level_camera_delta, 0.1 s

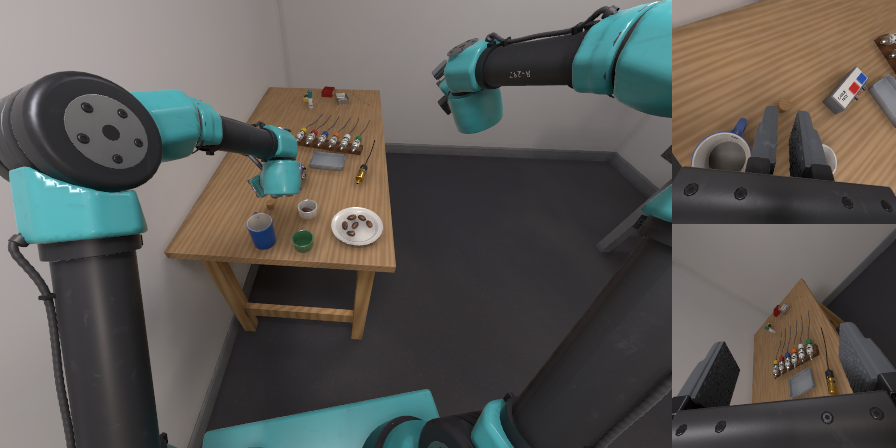R 287 249 698, 10 14 98, 75 64 -17, 94. L -213 489 625, -47 56 68, 77 -13 63, 15. Camera 701, 0 73 68, 100 0 0

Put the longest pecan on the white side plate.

R500500500 L521519516491489489500
